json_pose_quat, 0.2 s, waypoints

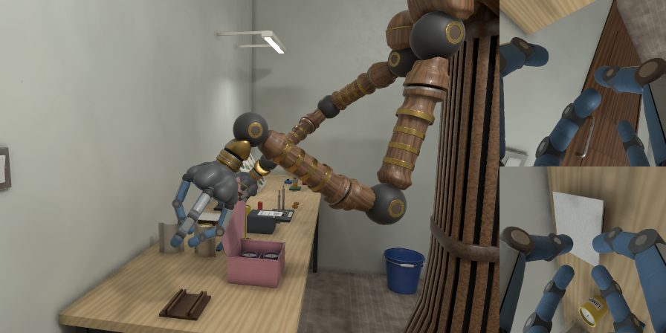R 806 -293 96, 70 1 -72, -52 70 -49, 39, tips 0 -29 179, 29 0 179, 0 30 179, -30 0 179. L 662 557 239, 51 28 -82, -81 -17 -56, 0, tips 0 33 179, 65 0 179, 0 13 156, -85 0 179. Base. Camera 321 1361 514, 22 -97 -14, -97 -22 0
{"right": {"position": [0.806, -0.293, 0.096], "rotation": [0.348, -0.361, 0.854, -0.141], "gripper": 0.039, "thumb": [0.000, -0.029, 0.179], "index": [0.029, 0.000, 0.179], "middle": [0.000, 0.030, 0.179], "ring": [-0.030, 0.000, 0.179]}, "left": {"position": [0.662, 0.557, 0.239], "rotation": [0.277, -0.756, 0.580, -0.122], "gripper": 0.000, "thumb": [0.000, 0.033, 0.179], "index": [0.065, 0.000, 0.179], "middle": [0.000, 0.013, 0.156], "ring": [-0.085, 0.000, 0.179]}, "base": [0.000, 0.000, 0.000]}

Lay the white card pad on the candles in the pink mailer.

{"right": {"position": [0.811, -0.293, 0.082], "thumb": [0.000, -0.030, 0.179], "ring": [-0.029, 0.000, 0.178]}, "left": {"gripper": 0.001, "middle": [0.000, 0.013, 0.157], "ring": [-0.084, 0.000, 0.179]}}
